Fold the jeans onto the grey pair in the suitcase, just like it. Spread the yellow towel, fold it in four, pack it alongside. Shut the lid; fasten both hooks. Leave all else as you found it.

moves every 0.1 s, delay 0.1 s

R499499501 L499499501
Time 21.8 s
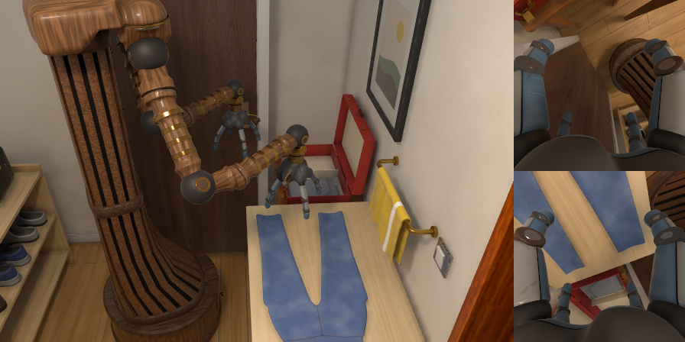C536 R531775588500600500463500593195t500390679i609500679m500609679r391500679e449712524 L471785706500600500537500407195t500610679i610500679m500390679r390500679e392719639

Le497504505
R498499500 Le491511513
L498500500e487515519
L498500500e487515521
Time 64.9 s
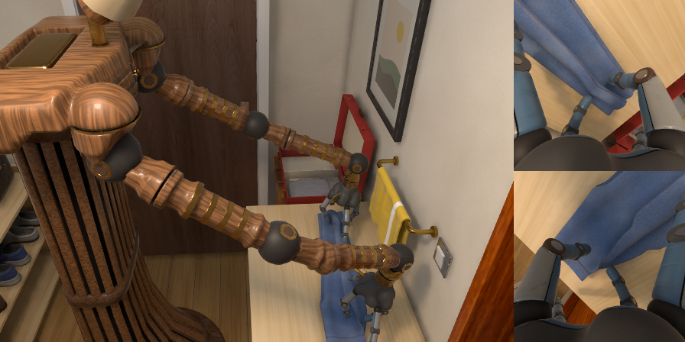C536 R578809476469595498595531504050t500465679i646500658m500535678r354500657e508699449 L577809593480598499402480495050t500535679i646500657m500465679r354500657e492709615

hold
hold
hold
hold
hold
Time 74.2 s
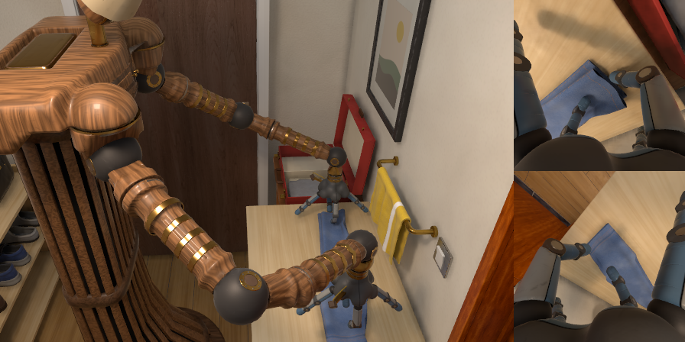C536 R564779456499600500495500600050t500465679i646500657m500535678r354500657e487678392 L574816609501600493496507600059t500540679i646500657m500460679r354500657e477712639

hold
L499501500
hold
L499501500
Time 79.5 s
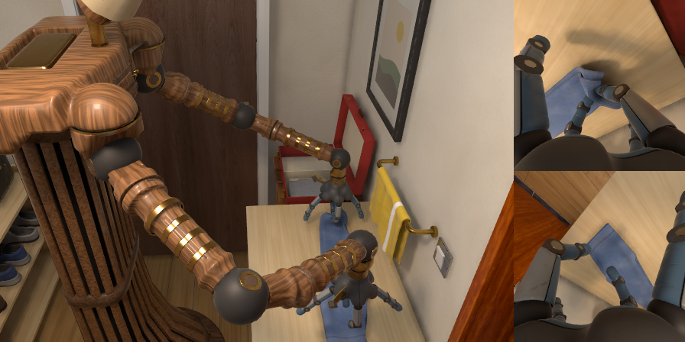C536 R564779456499600500495500600050t500465679i646500657m500535678r354500657e487678392 L575809597500600496496504600004t500503677i616500677m501479677r384500677e480711637

L500485484506500501500
L499485484506500501500
L499487483506500500500
L499488482506500500500e516490486
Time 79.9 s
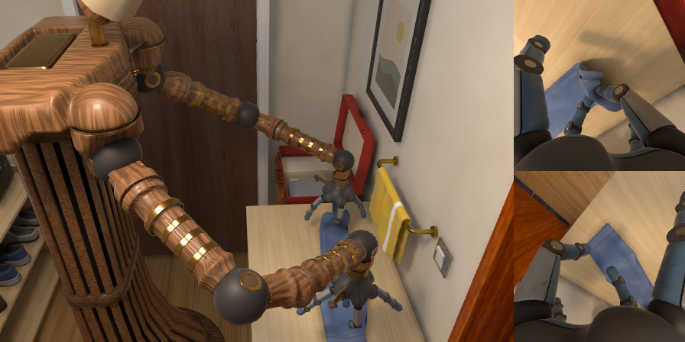C536 R564779456499600500495500600050t500465679i646500657m500535678r354500657e487678392 L575802590500600505496495600004t500503677i616500677m501479677r384500677e484709634

L499489481506500501500
L499490481506500501500
L499493480506500500500
L499496479507500500500
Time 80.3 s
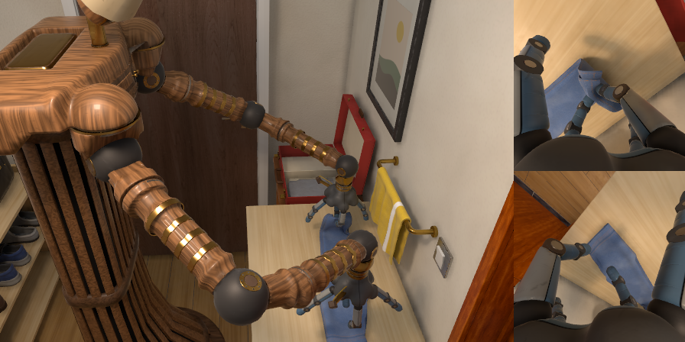C536 R564779456499600500495500600050t500465679i646500657m500535678r354500657e487678392 L575798582499599514495486599004t500503678i616500677m501480676r384500677e489705629

L499500479507500501500
L499502479507500501500
L499503479507500500500
L499504479507501500500
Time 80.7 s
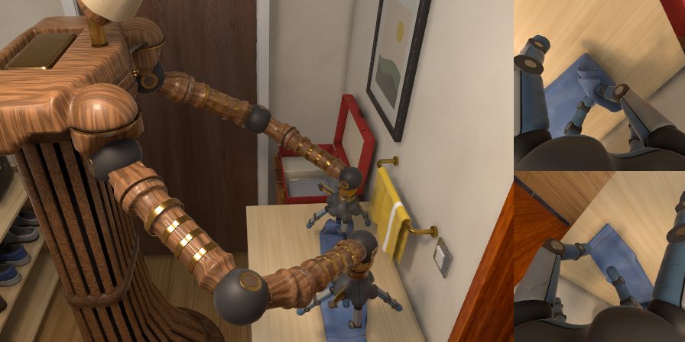C536 R564779456499600500495500600050t500465679i646500657m500535678r354500657e487678392 L575799572498597525496475597004t500503678i616500677m501480676r384500677e495704618

L499504480508500500500
L499505480508500500500
L499506480507500500500
L498508481506500500500
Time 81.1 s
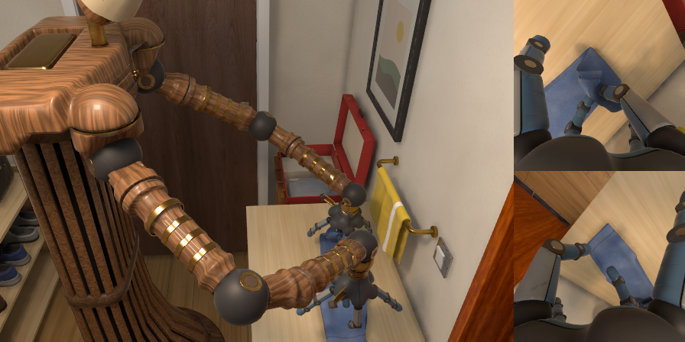C536 R564779456499600500495500600050t500465679i646500657m500535678r354500657e487678392 L576801563498593536496464593004t500504678i616500677m502480676r384500677e499703603

L498509482505501499500
L499511483504501499500
L499511485504500500500
L499511487504500500500
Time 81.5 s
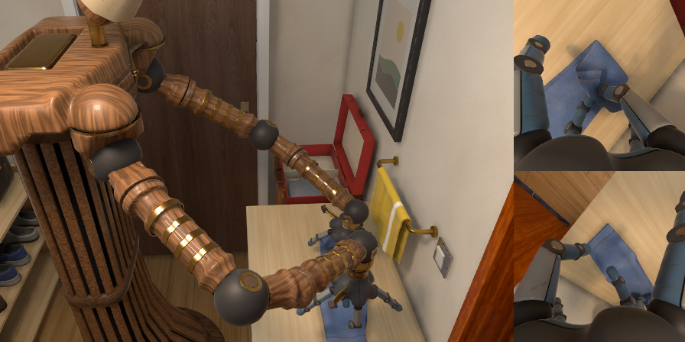C536 R564779456499600500495500600050t500465679i646500657m500535678r354500657e487678392 L576806555498590543496457590004t500504678i616500677m502480676r384500677e500703587

L499509490503500499500
L498506493502500499500
L498503497
hold
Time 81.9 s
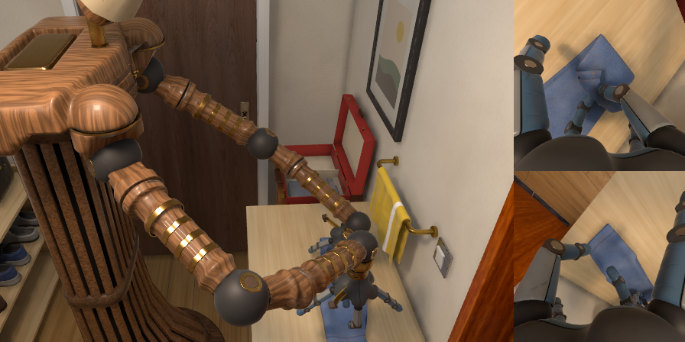C536 R564779456499600500495500600050t500465679i646500657m500535678r354500657e487678392 L576810551497588547496453588004t500504678i616500677m502480676r384500677e499703573

hold
hold
hold
hold
hold
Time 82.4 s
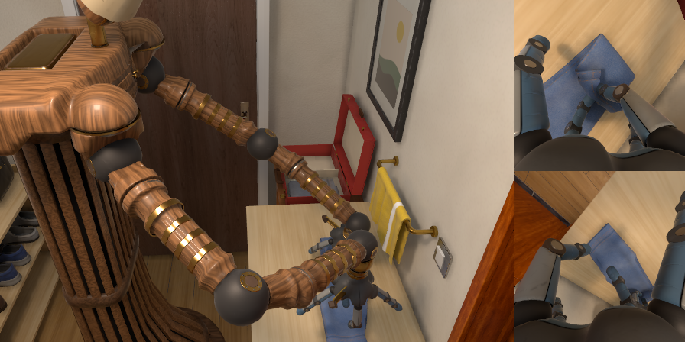C536 R564779456499600500495500600050t500465679i646500657m500535678r354500657e487678392 L576810551498588547496453588004t500504678i616500677m502480676r384500677e499703572

L496498502
hold
hold
hold
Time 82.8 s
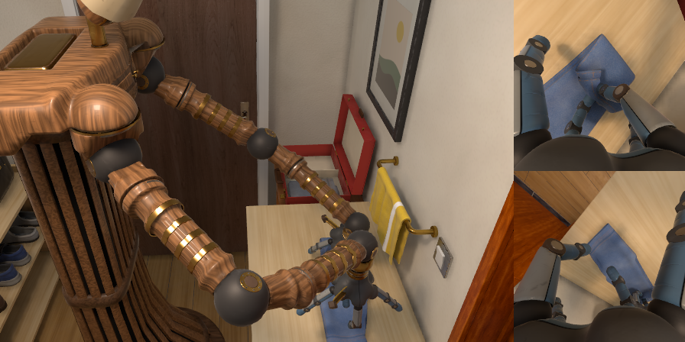C536 R564779456499600500495500600050t500465679i646500657m500535678r354500657e487678392 L576810551498588547496453588004t500504678i616500677m502480676r384500677e499703573

hold
L498497501t500480486m498526484
L498497500t500491492i508500496m498517490r492500496
L498497499t500513499i517500491m498499498r480500489
L497497499t500523500i525500485m498486502r480500488
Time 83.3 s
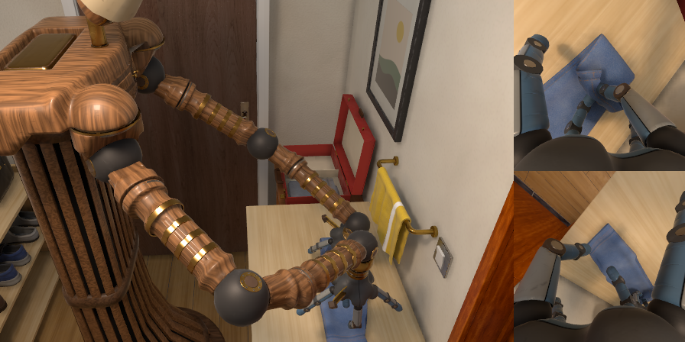C536 R564779456499600500495500600050t500465679i646500657m500535678r354500657e487678392 L576810551498588547496453588005t500506678i620500675m501481676r380500675e499703573

L498496499t500525502i517500489m499483504r484500489
L498496499t500522501i514500489m500485504r486500489
L498496499t500510501m500494502
L497497499m500499500
